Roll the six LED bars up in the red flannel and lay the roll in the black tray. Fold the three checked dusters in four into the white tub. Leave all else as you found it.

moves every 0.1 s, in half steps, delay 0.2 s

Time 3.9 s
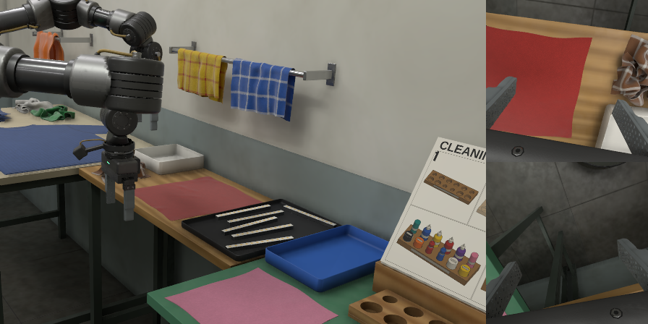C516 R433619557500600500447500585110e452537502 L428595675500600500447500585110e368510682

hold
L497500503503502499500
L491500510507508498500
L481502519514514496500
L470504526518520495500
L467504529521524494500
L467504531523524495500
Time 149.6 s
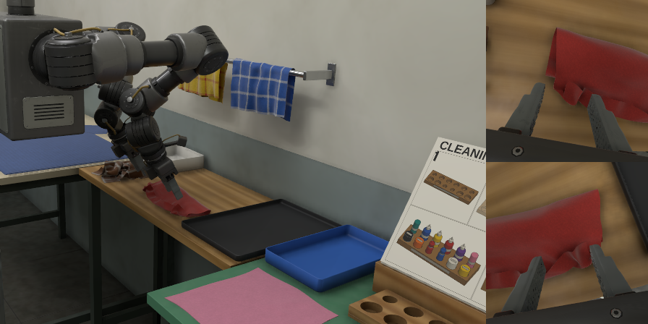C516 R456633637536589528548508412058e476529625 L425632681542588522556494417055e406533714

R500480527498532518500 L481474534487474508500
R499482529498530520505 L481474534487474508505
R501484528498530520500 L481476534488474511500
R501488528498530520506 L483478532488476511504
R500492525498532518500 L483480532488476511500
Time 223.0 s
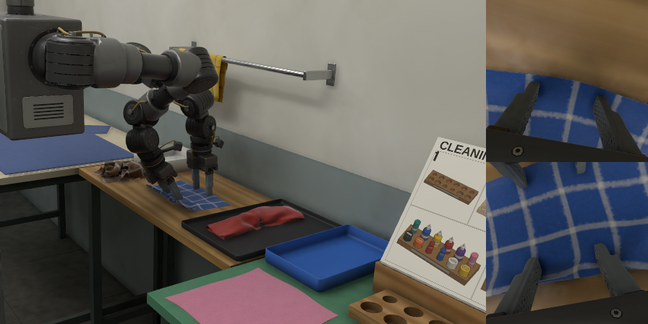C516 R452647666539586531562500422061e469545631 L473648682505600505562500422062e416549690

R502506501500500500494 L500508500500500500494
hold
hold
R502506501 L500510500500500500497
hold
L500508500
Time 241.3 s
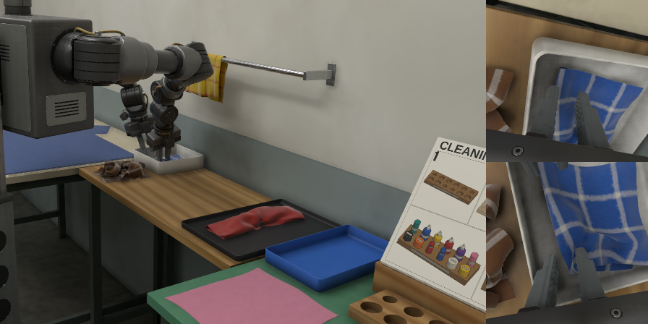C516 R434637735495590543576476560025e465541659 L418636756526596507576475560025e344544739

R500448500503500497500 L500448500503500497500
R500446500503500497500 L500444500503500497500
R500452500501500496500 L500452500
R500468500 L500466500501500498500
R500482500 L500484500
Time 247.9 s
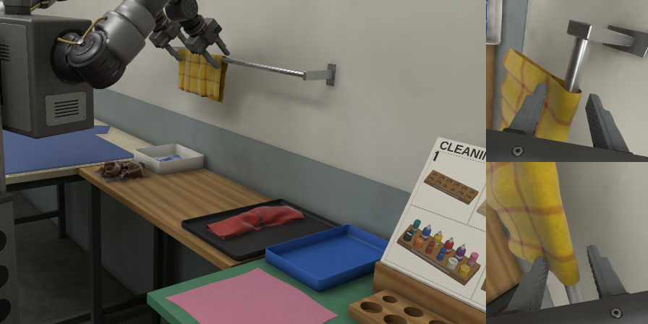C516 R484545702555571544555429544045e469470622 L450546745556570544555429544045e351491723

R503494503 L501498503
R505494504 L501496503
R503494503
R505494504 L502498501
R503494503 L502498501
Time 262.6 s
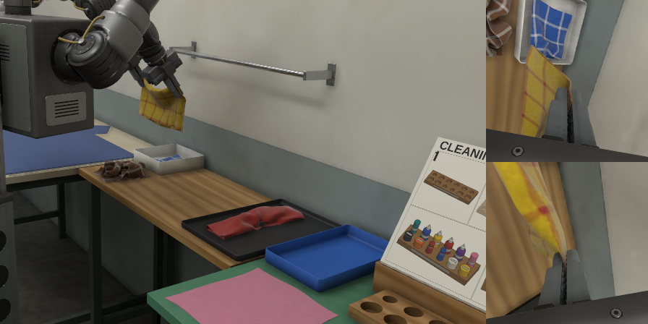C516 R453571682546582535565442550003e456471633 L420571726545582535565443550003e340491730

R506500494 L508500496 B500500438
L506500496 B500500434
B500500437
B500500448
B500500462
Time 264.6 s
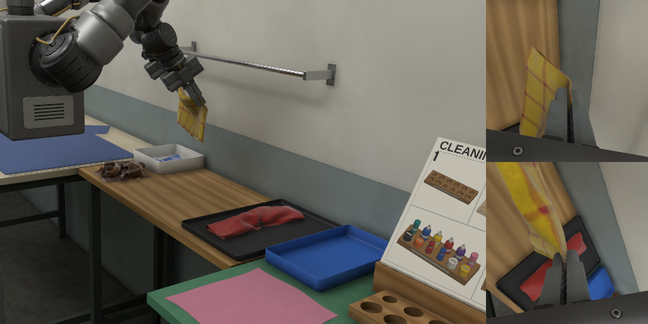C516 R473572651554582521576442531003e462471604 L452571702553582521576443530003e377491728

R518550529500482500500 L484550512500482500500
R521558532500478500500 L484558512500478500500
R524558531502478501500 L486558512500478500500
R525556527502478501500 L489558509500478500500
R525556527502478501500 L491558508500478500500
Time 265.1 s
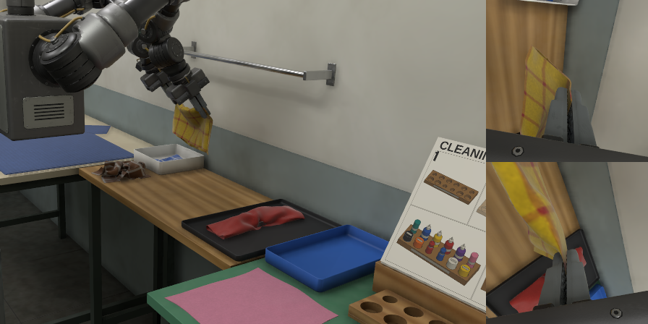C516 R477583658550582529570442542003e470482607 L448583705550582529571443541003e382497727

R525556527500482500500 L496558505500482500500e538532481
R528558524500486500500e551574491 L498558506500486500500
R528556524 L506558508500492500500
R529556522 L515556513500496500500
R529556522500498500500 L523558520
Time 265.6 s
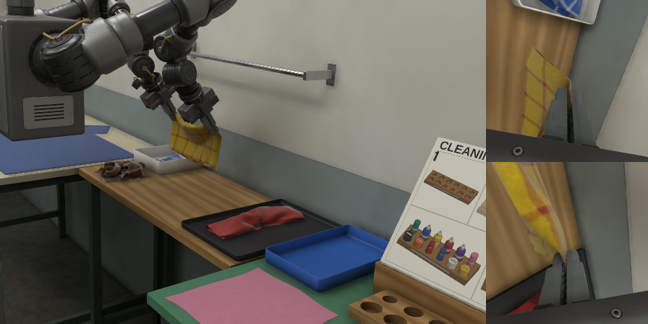C516 R483597664545582535565443550003e482498606 L448597706545582535564443551003e390505725

R528558524e524566504 L528556524
R528556524e528574497 L535556528
R529556522 L539554529
R524544516 L534544526
R517530512 L523530520
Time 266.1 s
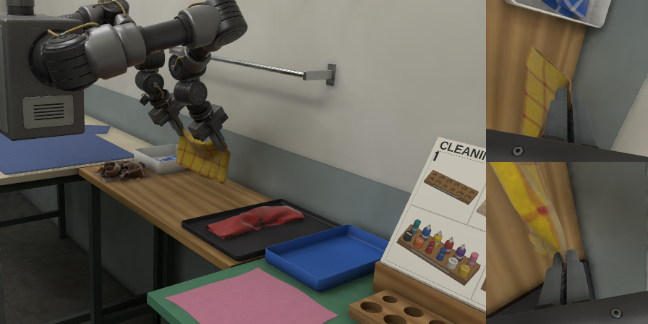C516 R490611670545582535564443551003e487514607 L455611712545582536564443551003e393518727

R506512506 L510514509
hold
hold
L500498500
R500500500
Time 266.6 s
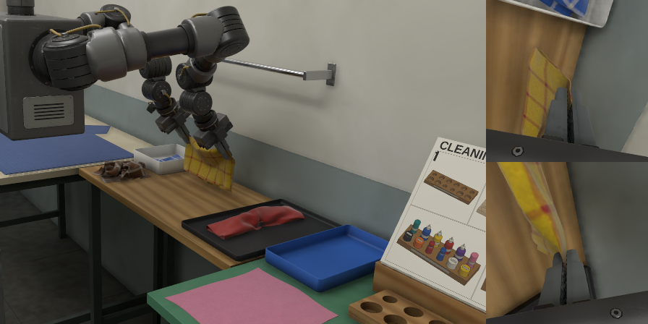C516 R492615671545582536564443551003e488518607 L458615715545582535564443551003e393522728

hold
hold
hold
hold
hold
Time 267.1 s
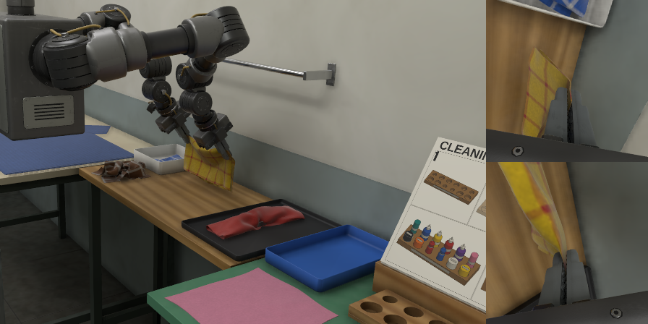C516 R492615671545582536564443551003e488518607 L458615715545582535564443551003e393522728

hold
hold
hold
hold
hold
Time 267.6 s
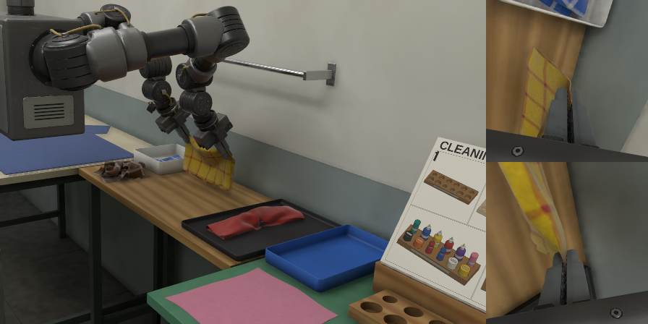C516 R492615671545582536564443551003e488518607 L458615715545582535564443551003e393522728

hold
hold
hold
hold
hold
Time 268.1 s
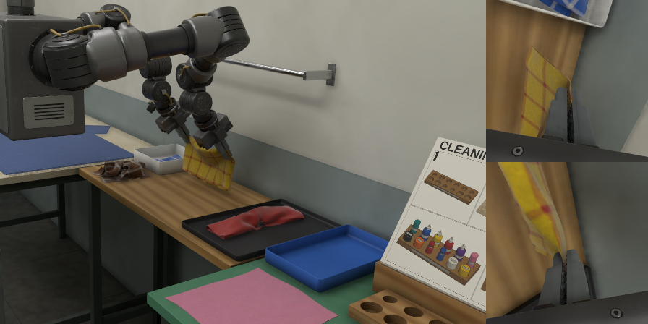C516 R492615671545582536564443551003e488518607 L458615715545582535564443551003e393522728

hold
R502508501 L502506501
R505516504 L505514504
R507524504 L507526504
R505530504 L505530504
R499532497 L498532499e505518497
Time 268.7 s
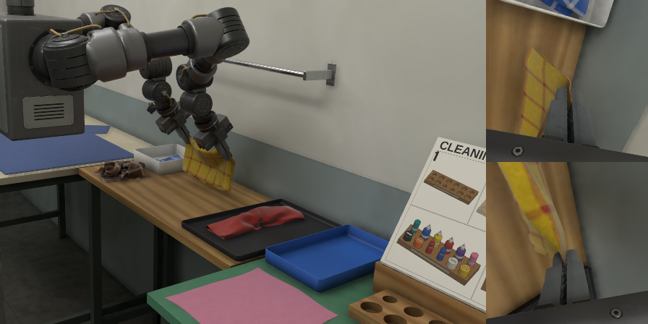C516 R493617672545582536564443551003e488520608 L459616715545582536564443551003e393524728

R492528493e508534494 L491526495
R483524486e511540491 L483524486
R476522482 L477524480500498500500
R475524479 L475524479
R476524482 L476524482
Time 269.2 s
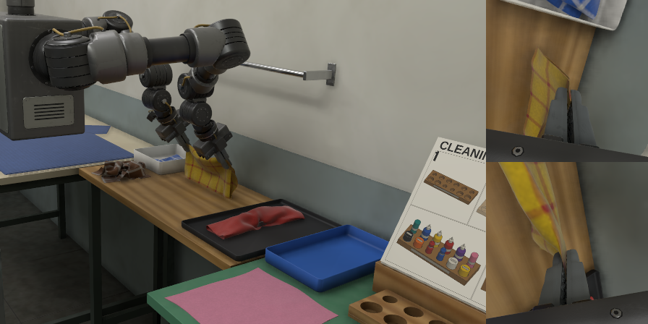C516 R492623671545582535564443551003e490528607 L457623714545582535564443551003e394528727

R478524482501500498500 L478524484501500498500
R478524484 L478524482
R478524482503500499500 L478524482503500499500
R478524482 L478522482503500499500
R478522482503500499500 L478524482
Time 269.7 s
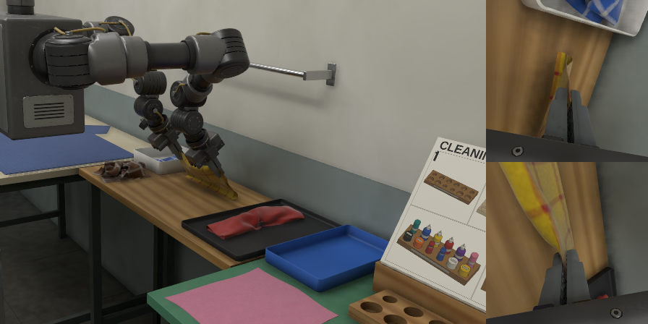C516 R486629666546581536564442551003e489532608 L452629710546581536563442551003e396533726

R478524484501500498500 L478524482501500498500
R478524484501500498500 L478524484501500498500
R478524482501500498500e487512521 L478524482501500498500e510516489
R476524482501500498500e484512522 L478522482503500497500e512522483
R478522482503500497500e484516522 L479522481e505534491
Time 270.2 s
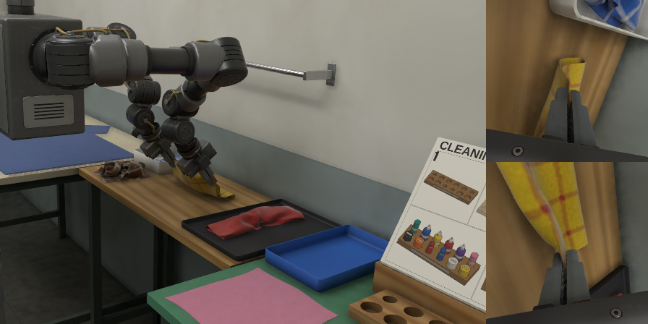C516 R481635662547580537563440550003e488537611 L446635706547580537563440550003e397538724

R476522482e488526517 L476524482503500497500e496548501
R478524482501500496500 L478524484e497544495
R476524482501500496500 L476524484503500497500
R476522482503500497500 L478522482503500497500
R476518482503500497500 L477520480503500497500e519518473
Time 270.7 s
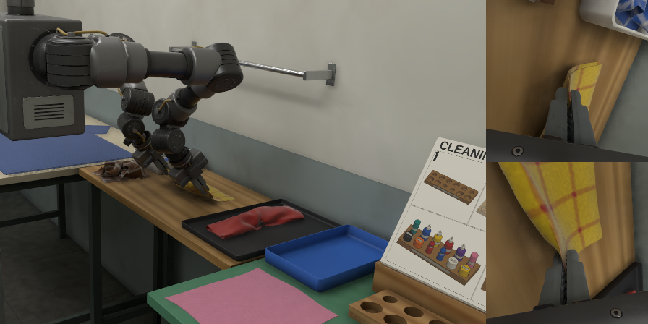C516 R476641658548579538562438549003e484543615 L441640702549578538561438549003e398547723

R477518480501500496500 L475518479e521514469
R475516481 L475514479501498498500
R475514479 L475514481
R480508485 L480510483e516512476
R485506489 L485506489e516500476
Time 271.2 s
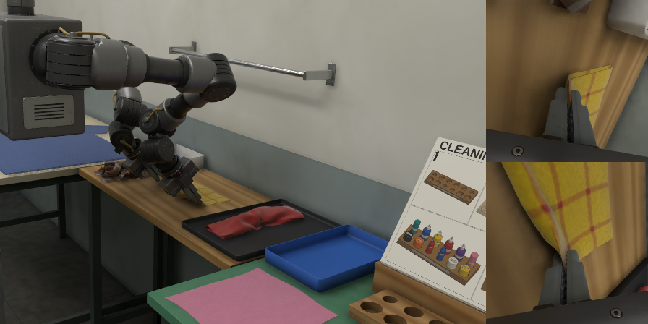C516 R469645653550577540560436548003e480549619 L435645696550577540560436548003e402552717

R492504493 L492502493
hold
R500500500500500500500
R500500500
hold
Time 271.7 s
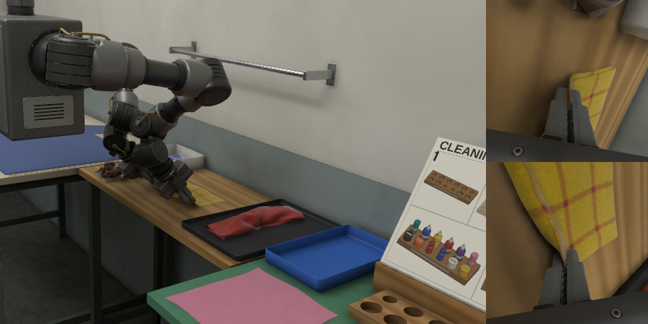C516 R467646651550577540560436548003e478551621 L433646695550577540560436548003e404552713

hold
R500500500500500500510 L500500500500502500510
R501498498500500500511 L499498502500502500511
R501496498 L499496502
R501494498 L499494502
R499494497499500502500 L496494499
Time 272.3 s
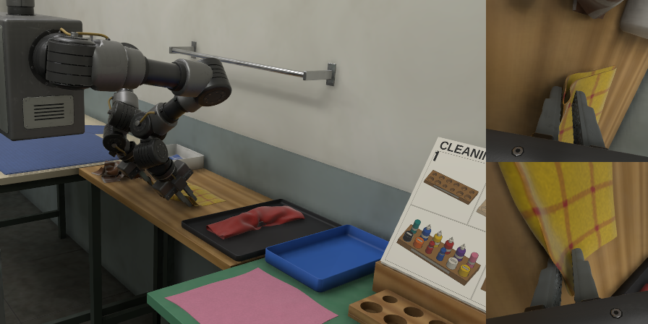C516 R467646651550577540560436547014e478551621 L433646695550577540560436548014e404552714

R494496494499500504503 L493496496499500502503
R489496490e493490508 L489496490e512494489
R485498489497500501500e484488524 L485496487499500504500e516488482
R481496487497500501500e477488531 L483496486e521484475
R483496486497500503506e482484524 L483496486497500503506e517480480
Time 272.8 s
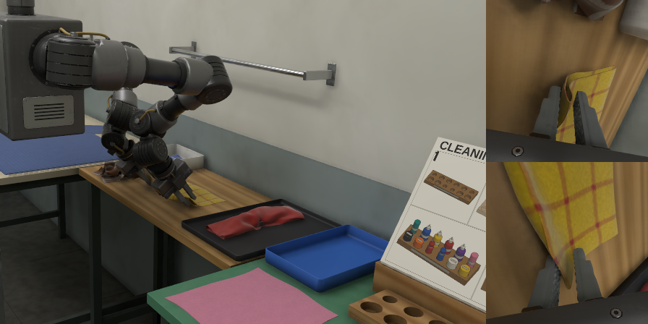C516 R466645650549578539561437548017e477549623 L431645693549578539561437548017e405550712

R485488487494500506500 L485490489494500506500
R487482489492500510505 L485482489492500510505
R487470489489500513500 L487468489489500513500
R486462491489500513500 L487462487489500513500
R490462492490500511500 L492462491490500511500
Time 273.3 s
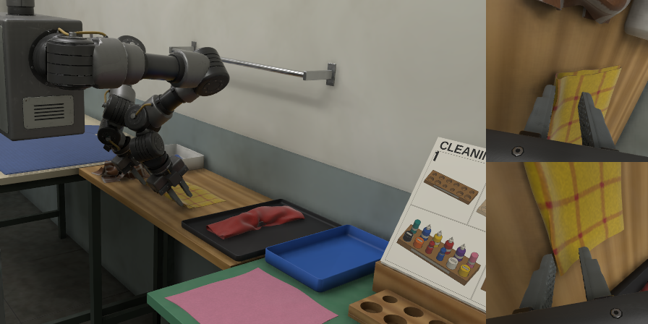C516 R462641647544582535565443551028e477543624 L427641691544582535565443551028e406544712

R491474495493500508500 L494474494493500508500
R497486497 L496486499
R498496499499500502503 L500494500499500502503
R500498500
L500500500
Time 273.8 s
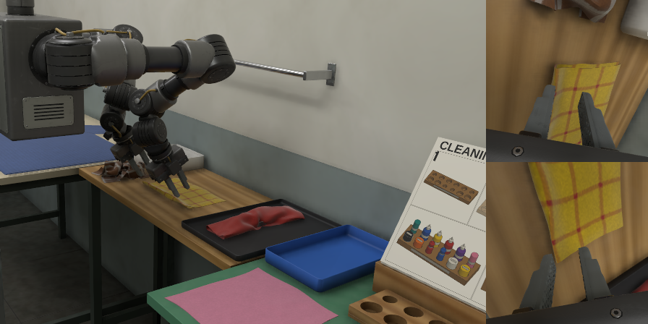C516 R460636646539587531568450554031e480536621 L426636689539587531568450554028e404537715

hold
R500500500
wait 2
R500498500501506503500 L508498502501506504500
R499494502504512506506 L515494505501514509506
R496490505508522509500 L527488509502524513500
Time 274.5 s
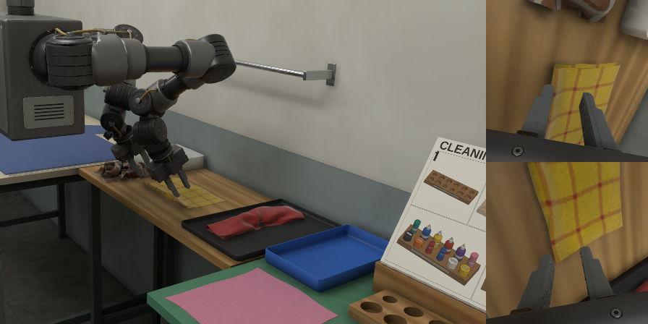C516 R460636645539587531569450553031e480536621 L426636690539587531569450553031e404537716

R496490507509528511510 L535486509501532517510
R493490508510532514500 L541486511500536519500
R495492509510532514505 L541486509500536519504e480470523
R492492510513532513500 L540488507502536520500e491474510
R492494510513534513504 L539490504502538520505
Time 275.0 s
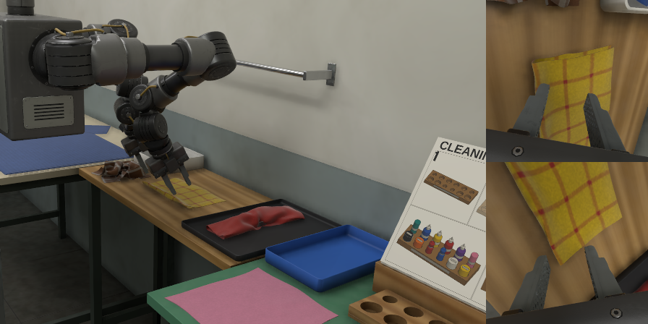C516 R459633647537588529583454532046e481534620 L434633692533592523586461533045e398532723

R492494512512534514500 L537492504501538521500
R491496514510532514505 L536494505501536521505
R491498514510532514500 L537496504501536521500
R491498516511532512503 L535498501502536520503
R491500516511534512500 L534498498499538516500
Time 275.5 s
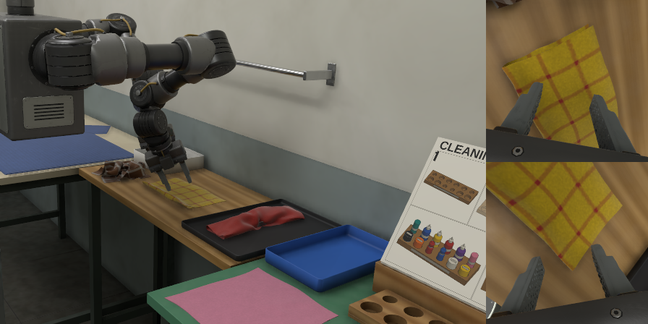C516 R457632650535589528593462504055e480533621 L443631693522596516597477504055e399529722

R487500519511536512504e487498513 L535500497498538514503
R484504522510538514500e489502515 L537502497496538511500
R483504526510538514500e488504517 L538506493496540511503
R482506528510536514500 L539506491494540511500
R480510529510536514506 L537512489496540511504
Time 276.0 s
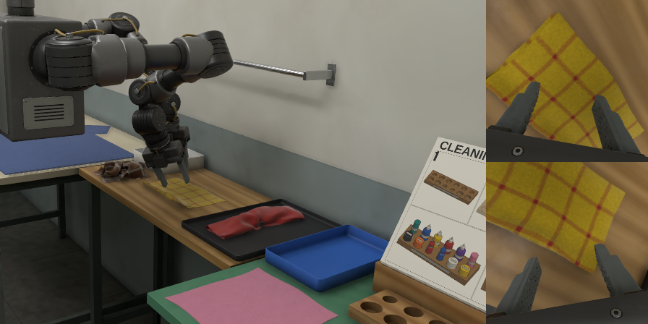C516 R454632655534591525592473473062e478533623 L452631692514599508596488474064e402528718

R481510532511538512500 L539510491496540511500
R481512534511538512503 L537514491496540511503
R481512532511538512500 L535516490494538511500
R482514530512536514504 L531518489494538511503e525528456
R485516527512538514500 L528518490496540511500e527536456
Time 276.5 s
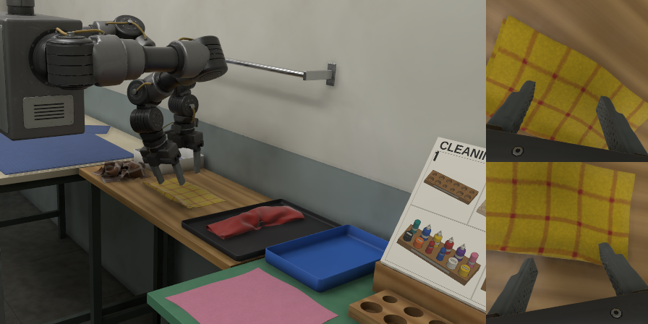C516 R450635663531592523581486444071e474538627 L461635690506600501583496444071e408531709

R489518522511536512500 L523520493496538511500e521542454
R489520520509530511500 L519522494497532510500e521538454
R493522516506522508500 L514526496498524508500e516538459
R494532513503514505500 L510534495499514504500e511542466
R497538510 L508542496500506500503e507550477
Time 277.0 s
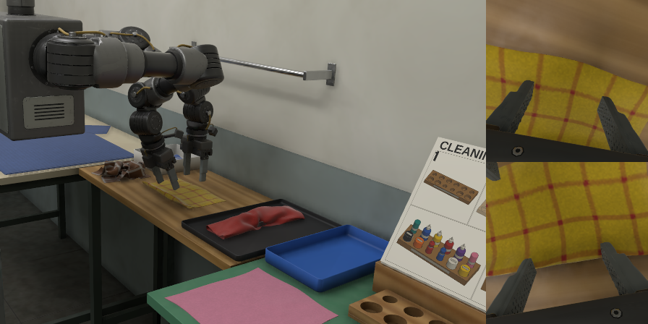C516 R447640668528593522564499423075e473543628 L466640688496600497564500423074e414540698

R500534506 L505536497e503542484
R499528504 L503530499e502536488
L502514501
L500506500
hold
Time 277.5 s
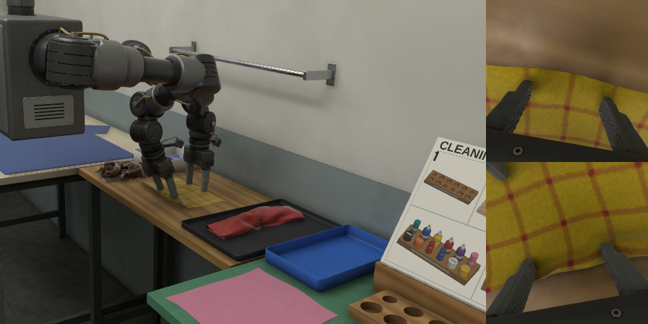C516 R447647670528594522562500421075e471549629 L467647688496600497562500421077e415549694

hold
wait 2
R500502500 L500502500
R502504501 L500504500
L498508499
R502504501 L500508500500500500497
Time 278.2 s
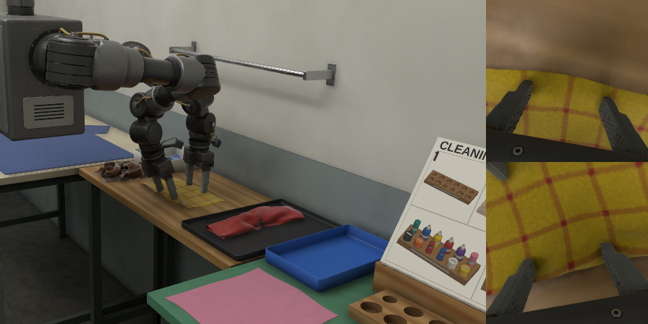C516 R447647670528594522562500422075e471549629 L467648688496600497562500421077e415549694

R502506501 L500510500
hold
R502506501500500500500 L498508499
hold
R502506501500500500495 L498508499497500501496
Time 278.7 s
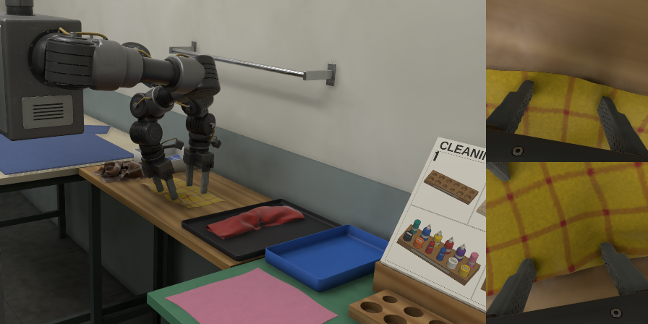C516 R447647670528593522562500422074e472549628 L467648688497600498562500421074e415550693

hold
hold
hold
R502508501
hold
R502506501
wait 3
R502508501498500499494 L500508500499500502493
hold
R502506501
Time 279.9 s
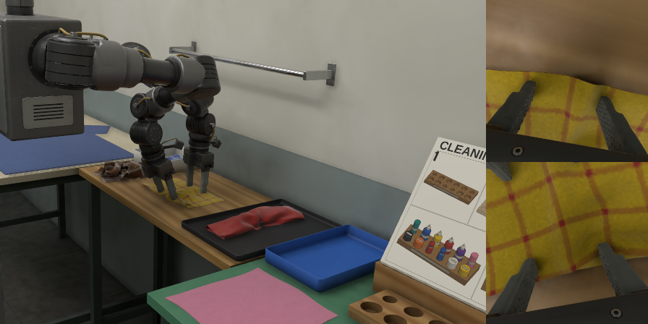C516 R447647670528593523562500422070e472550628 L467648688496600497562500421070e415550693

R503506499500500500497
R502508501
hold
R502508501498500499496 L500508500500498500494
hold
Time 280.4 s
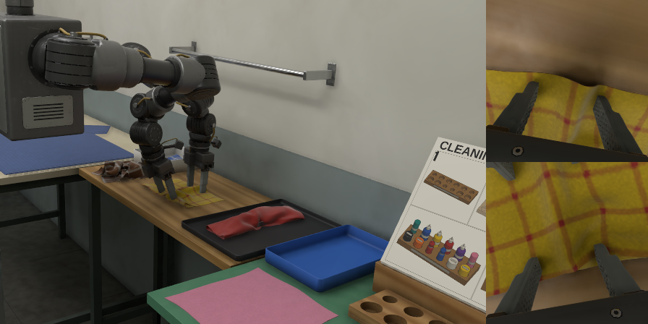C516 R447647670528593523562500422061e472550628 L467648688496600497562500421063e415550693

R502506501498500499497 L500508500500500500497
hold
R503508499500500500496 L498508499497500501496
hold
R503508499498500499497 L498510499499500502497
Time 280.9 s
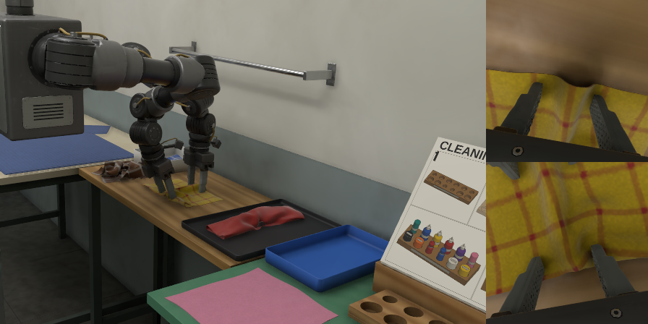C516 R447647670528593522562500422051e472550628 L467648687496600497562500422051e415550693

R502508501498500499490 L500508500500500500500
R502508501498500499496 L500508500500500500496
R503506499
hold
R502508501 L500510500499500502497
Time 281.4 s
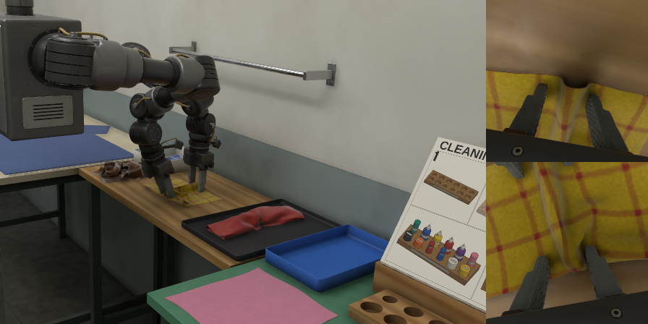C516 R447647670529593523562500422044e472550628 L467648687497600497562500422045e415550693

R502508501499500502493 L500510500499500502493
L498508499
hold
R500508500498500499500
R500508500498500499494 L497508501498500499493
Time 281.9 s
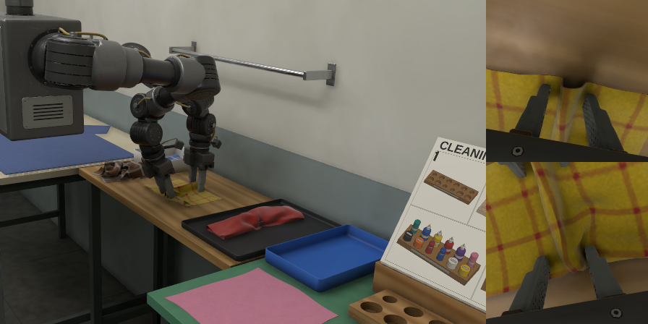C516 R447647670528593523562501422038e472550628 L467648687496600497562500422038e415550693

hold
R502506501500500500497
hold
R502508501498500499496 L499510502499500502494
hold
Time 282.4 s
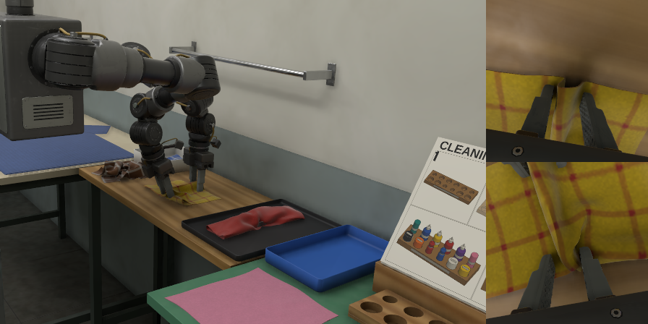C516 R447647670528593523562500422030e472550628 L467648687497600497562499422031e414550694

R502508501498500499497 L500508500
hold
R503508499500500500496 L500508500500500500494
hold
R503508499498500499497 L500510500500500500497
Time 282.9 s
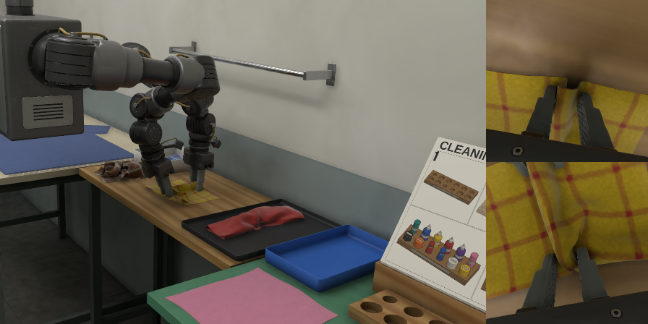C516 R447647670528593522562500422020e472550628 L467648687496600497562500422020e415550693

hold
R503508499497500501495 L500508500499500502495
hold
R503508499
hold
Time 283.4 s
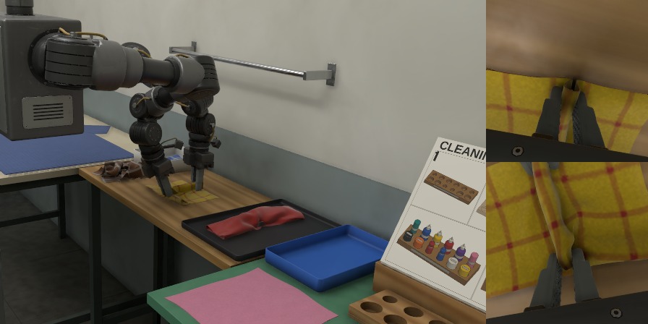C516 R447647670528593522562500422014e472550628 L467648687496600497562500422014e415550693

R502508501500500500495 L499510502500500500495
hold
L497508501
hold
R503508499498500499495 L499508502499500502494
